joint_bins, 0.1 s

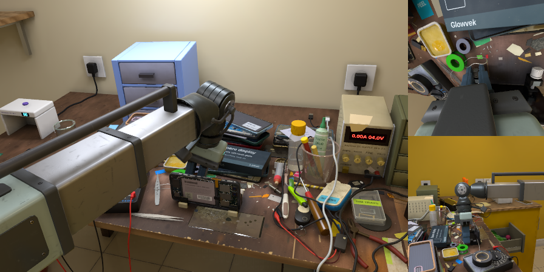R joints -72 89 118 118 16 -93 -15, 218 702 24, -28 1 -96, 96 -4 -28, 16. Camera 464 88 512, -29 83 -49, 95 29 -6

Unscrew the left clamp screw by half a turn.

130 127 129 129 135 127 127 70
